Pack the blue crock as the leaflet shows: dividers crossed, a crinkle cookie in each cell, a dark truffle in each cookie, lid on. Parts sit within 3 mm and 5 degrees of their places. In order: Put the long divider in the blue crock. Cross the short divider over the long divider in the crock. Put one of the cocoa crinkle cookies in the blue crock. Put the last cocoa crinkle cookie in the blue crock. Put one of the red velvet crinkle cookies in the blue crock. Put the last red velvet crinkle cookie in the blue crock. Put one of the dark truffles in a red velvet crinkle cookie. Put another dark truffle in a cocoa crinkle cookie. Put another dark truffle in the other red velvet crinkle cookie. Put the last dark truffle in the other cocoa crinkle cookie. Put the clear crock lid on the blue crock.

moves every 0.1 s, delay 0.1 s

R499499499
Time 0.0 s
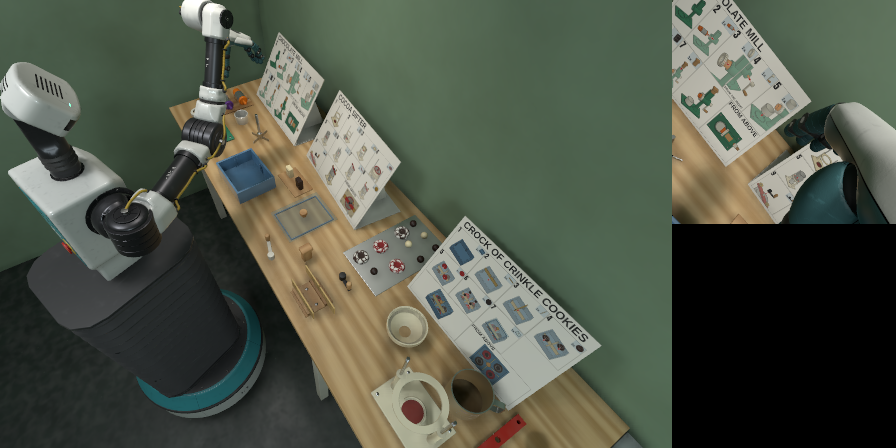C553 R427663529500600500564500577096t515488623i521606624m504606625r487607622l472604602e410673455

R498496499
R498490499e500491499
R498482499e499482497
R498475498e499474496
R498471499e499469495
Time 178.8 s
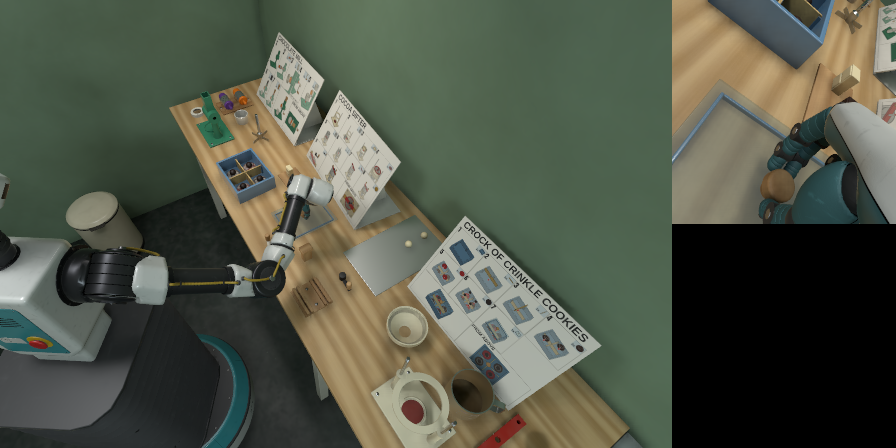C553 R473761459500600500449500586022t515526624i524563625m506563625r490540566l479539559e452718368

Rt502523493i499491497m500491496r500500497l501500497
R499493499i499490497m499490496r500500497
R499485499i498489497r500500497l501500498
R499472500r500500497l500500498
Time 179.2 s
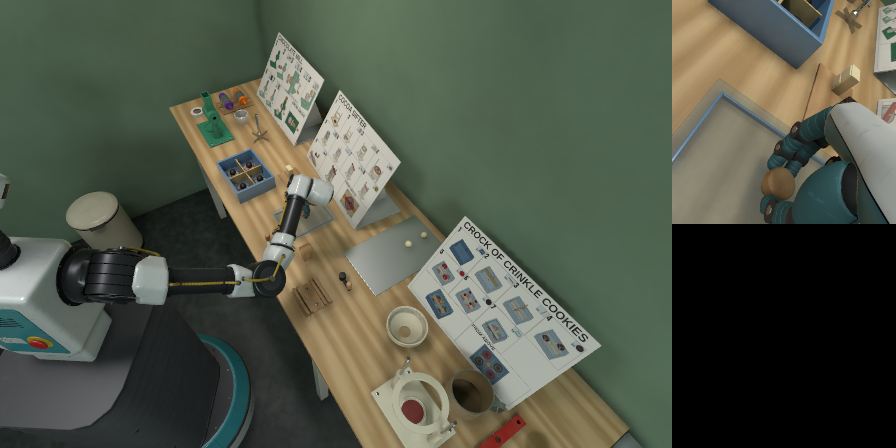C553 R473760458500600500449500586020t516528624i524563625m506564625r490540562l479539556e452717368

R498461500r500500497l500500498
R498451503500501499500
R497444506500503500500r500501497l500501498
R495439512500507500500
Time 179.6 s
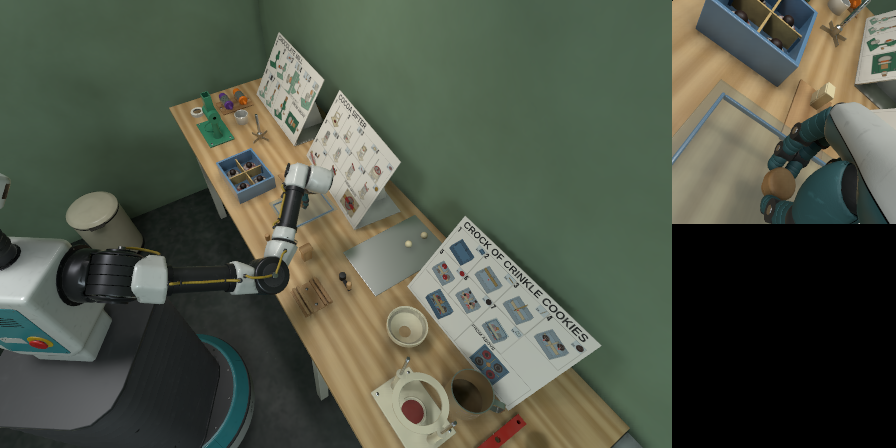C553 R473742460500600500450500587019t516528624i524563626m506563625r490540559l479540554e456711369

R494439516500512500500
R491445521500516500500t501521493r500501498l500501498
R490454525500519500500
R487466527500520500500
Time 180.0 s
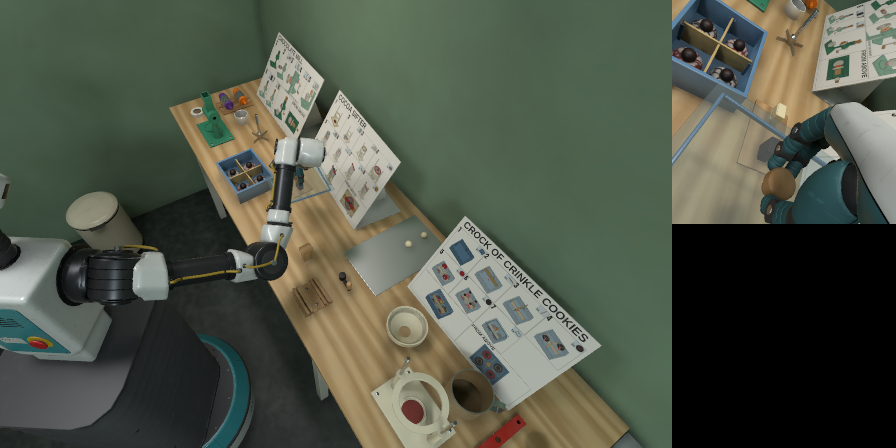C553 R471723467500600500465500594019t515529624i524563626m506563625r490541557l478541552e454709377

R485477529500521500500r499502499l500501500
R483487529500521499500
R480494528500521499500
R478498525500521499500
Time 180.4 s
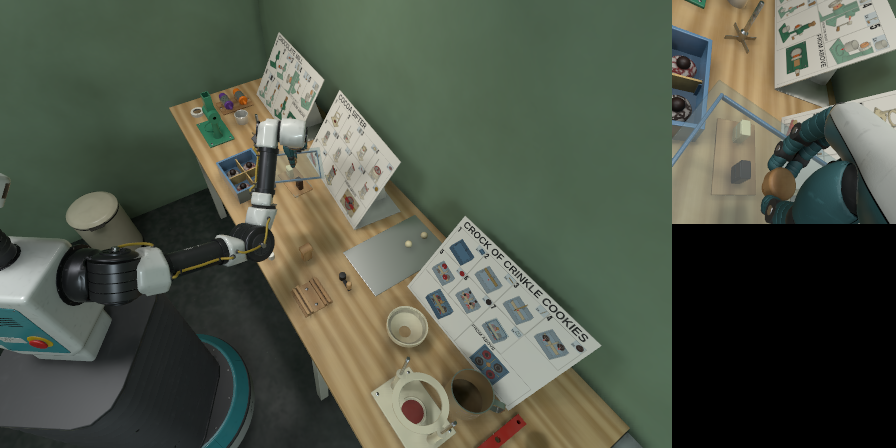C553 R466715478500600500493500600019t515529624i524562626m506564625r490543556l478542551e443710393

R477500522500521499500
R476501520500521499500
R475501519500520499500
R473502518500520500500
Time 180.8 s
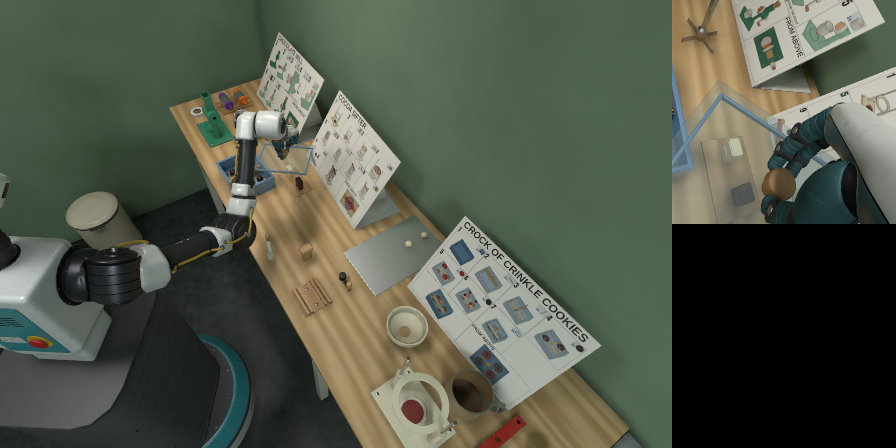C553 R457716488500600500521501598019t515529624i524562626m506564625r489543556l478542551e429713404

R471503517500521500500
R470505516500521499500
R468506516500521499500
R465508516500521499500
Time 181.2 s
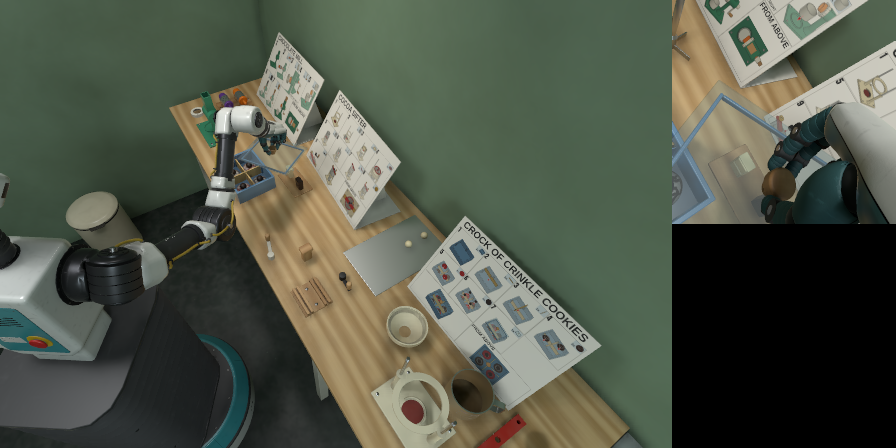C553 R446718495500600499548501588019t515529624i524562626m506564625r489543556l478542551e414715412

R462510515500520499500
R457515514500520499500
R453519512500519500500
R455523510500517500500
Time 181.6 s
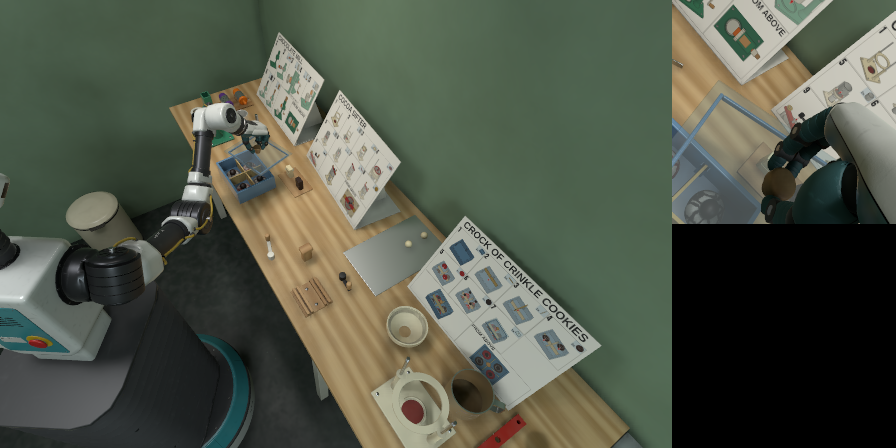C553 R431724502500600499570500571019t515529624i524562626m506564625r489543556l478542551e397714417

R461526507500513500500
R472526504500510499500
R482526501500507500500
R491518500501505500500
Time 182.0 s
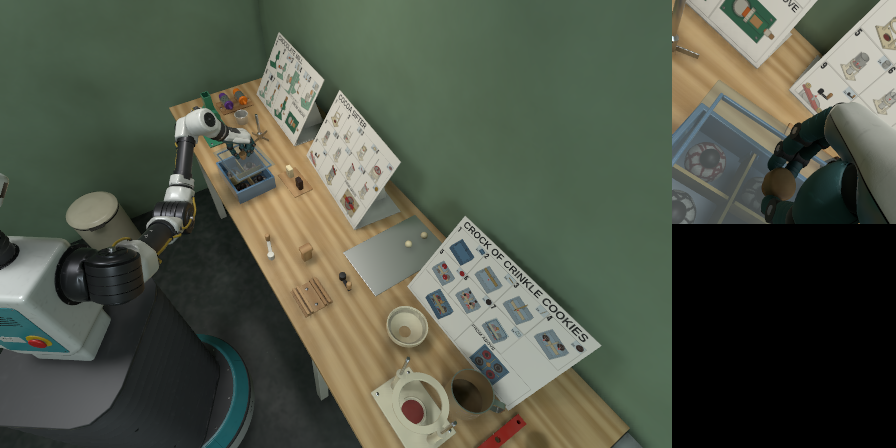C553 R417735505500600499582500558019t515529624i524562626m506564625r489543556l478542551e384715417

R496509499
hold
hold
hold
R499502500497501501500
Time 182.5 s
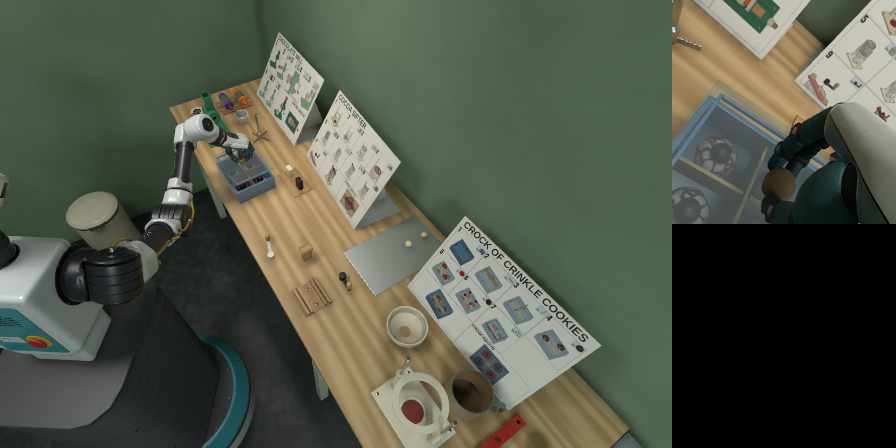C553 R416739505500600500583500555019t515529624i524562626m506564625r489543556l478542551e382716416

R499507500494501503500
R500510499495501502500
R500509498
R500506499
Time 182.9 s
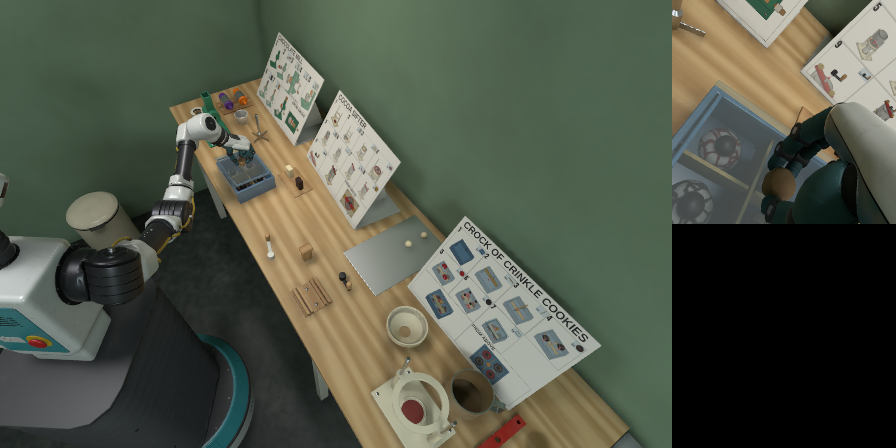C553 R416743505497600494584505554019t515529624i524562626m506564625r489543556l478542551e383714417

R499503500500500500500
R500501502
R500500504
R500501503502500499500
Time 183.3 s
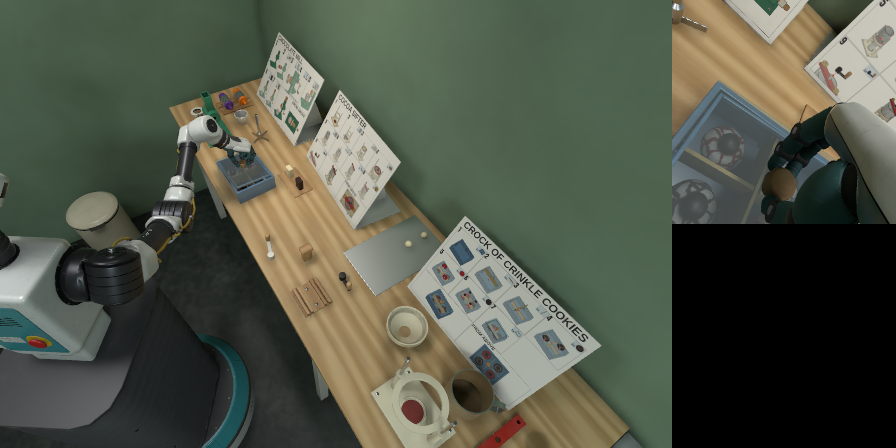C553 R416745505497600494584506554019t515529624i524562626m506564625r489543556l478542551e383714417

R499502500504500499500
R498503497505500499500t503521494i498489496
R498502497505500499500
R498503496504500498500
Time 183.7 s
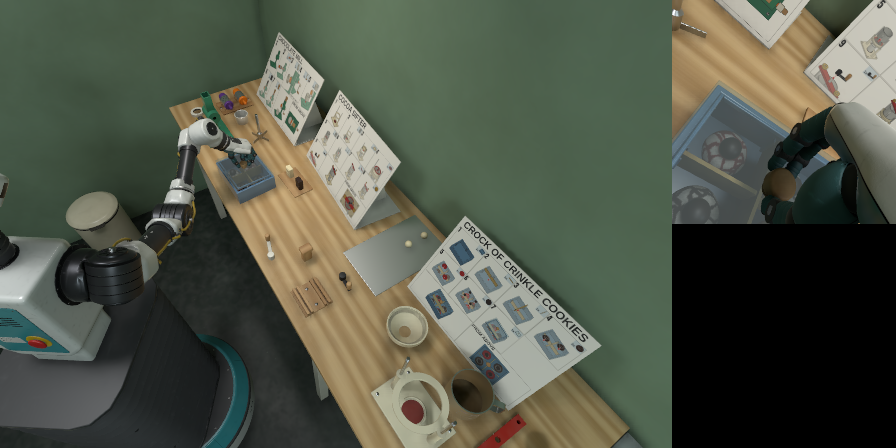C553 R416746506498600499584502554019t515528624i523562625m506563625r489543556l478542551e383716416

R498501496
hold
hold
hold
R499499499t502516495i499491497m500492497
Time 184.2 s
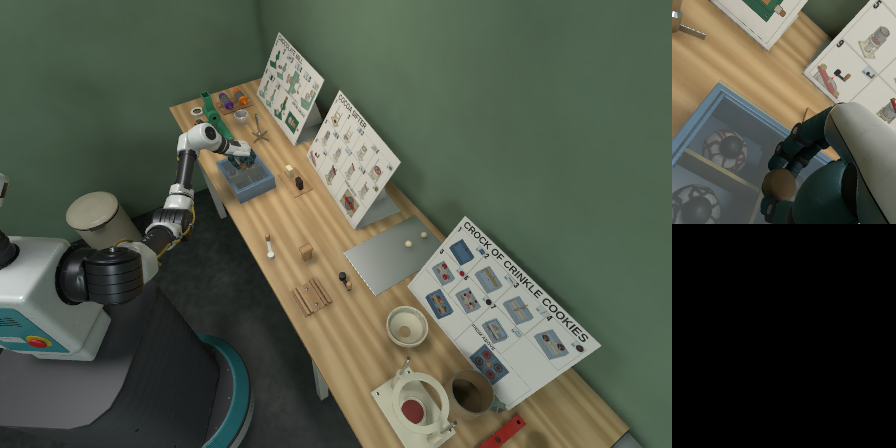C553 R416747505500600502584499554020t515528624i523562625m506563625r489543556l478542551e382719414

Rt501505499i500497499m500497499
Rt500499500i500501500m500501500
Rt500497500i500503500m500503500
Rt500495500i499505500m500505500
Rt500491500i500512500m500511500r500498504l501498503
Rt500494500i500509500m500508500l500499503
Rm501505500r500498507l500499504
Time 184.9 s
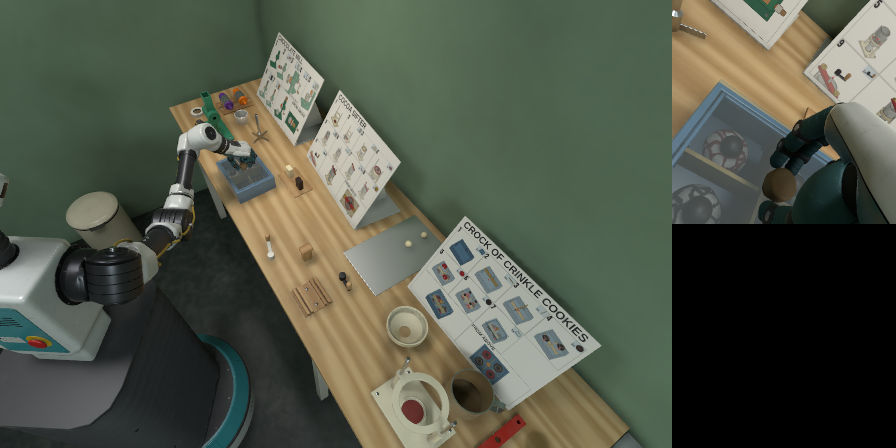C553 R416748505500600501584499554032t515522625i523569626m506570626r490543557l478542552e383719414

Rr500500504
Rr500500504l501498504
R499497499
R499491499t500501500r500500502l501499503
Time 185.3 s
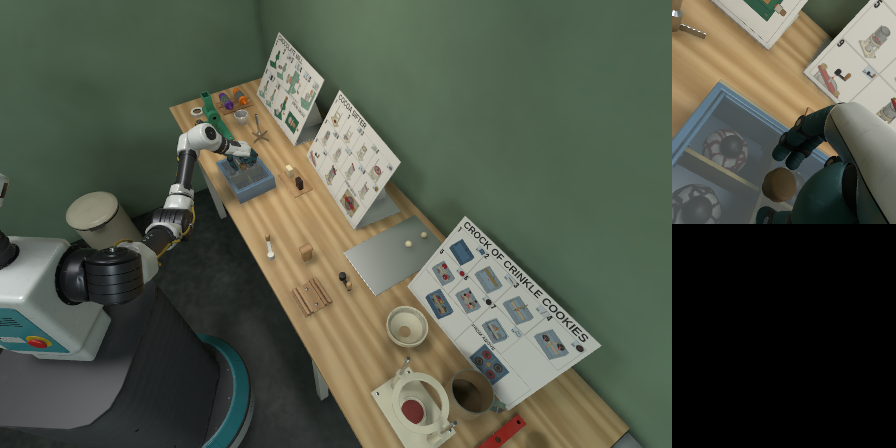C553 R416748505500600501584499554041t515519624i523575625m506575625r490541563l478540556e382719414

R499483499r500500502
R499473499
R499465499r500499501
R499461499
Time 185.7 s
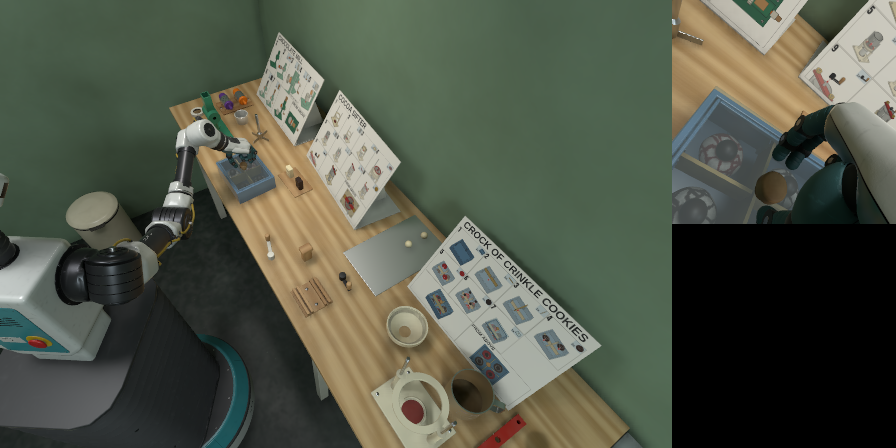C553 R416741505500600502584499554040t515519624i523575625m507575625r490541566l479539559e382717416

R499462499
R499467499
R499472499
R499483498
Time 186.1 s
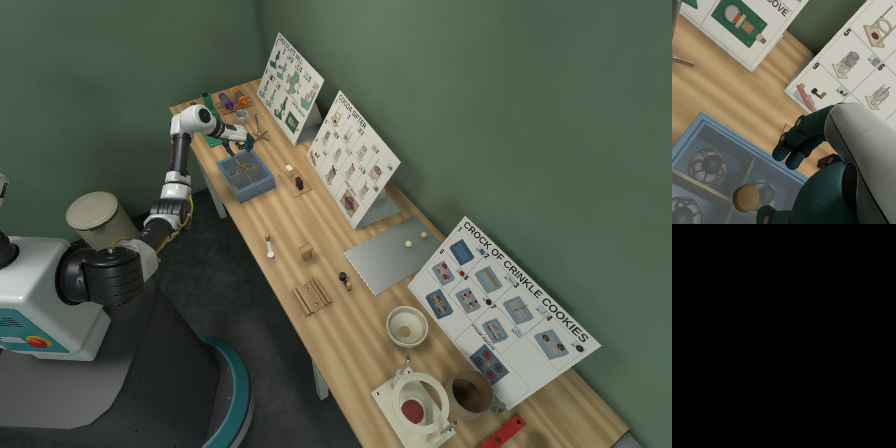C553 R416728505500600502584499554040t515520624i523575625m507575625r490540566l479539559e382711419

hold
hold
hold
hold
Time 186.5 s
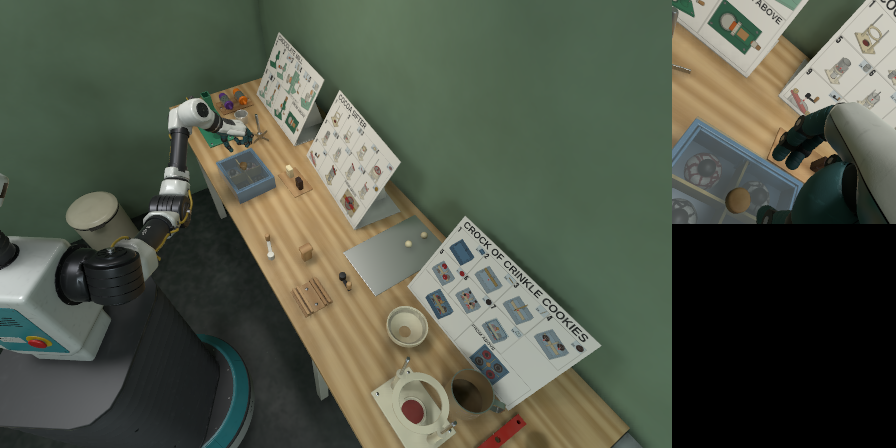C553 R416725505500600501584499554040t515520624i523575625m507575625r490540566l479539559e383710419

hold
hold
hold
hold
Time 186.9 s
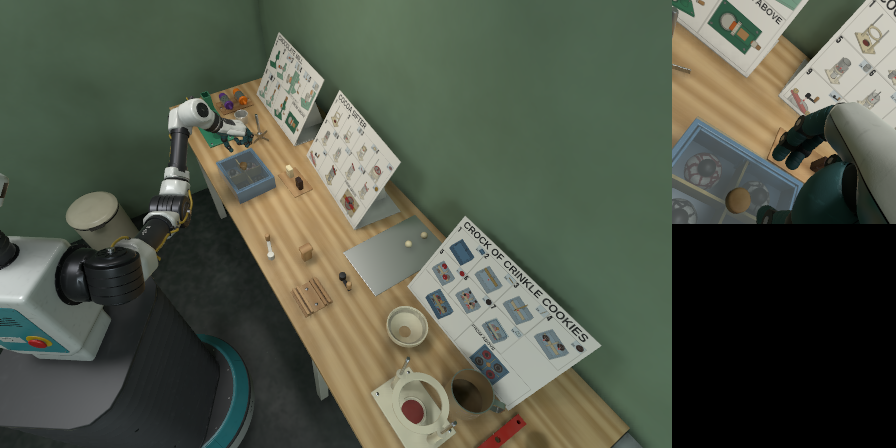C553 R416725505500600501584499554040t515520624i523575625m507575625r490540566l479539559e382711419

hold
hold
hold
hold
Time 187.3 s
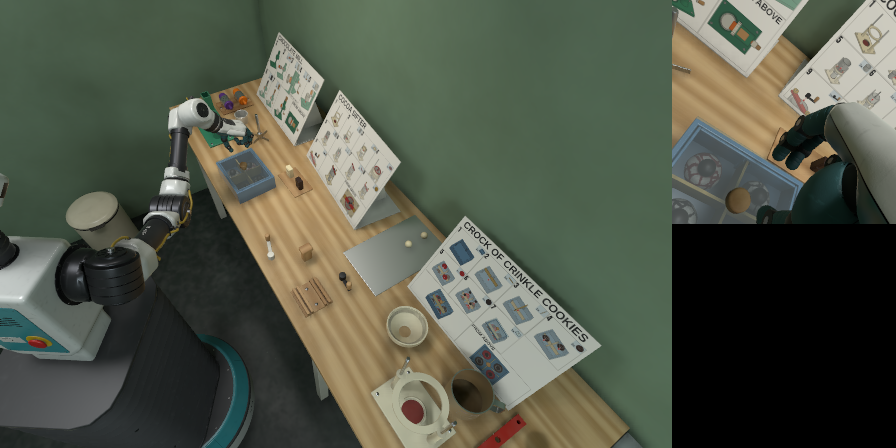C553 R416725505500600501584499554040t515520624i523575625m507575625r490540566l479539559e382711419

done
